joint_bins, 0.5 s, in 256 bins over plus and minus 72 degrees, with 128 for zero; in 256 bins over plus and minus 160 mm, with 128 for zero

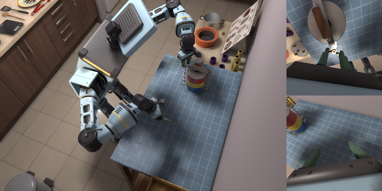R joints 123 62 -84 128 -104 64 35, 505 -193 205, 51 35 -78, 57 -82 1, 92. L joints 142 43 -104 106 -73 88 29, 489 204 203, 0 0 -100, -51 -86 0, 32. Torso joints 385. Base. Camera 760 -824 1376, -30 49 -82, 91 41 -9

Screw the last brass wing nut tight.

128 128 128 128 128 128 128 212 127 128 129 128 128 128 123 1 128 128 128 128
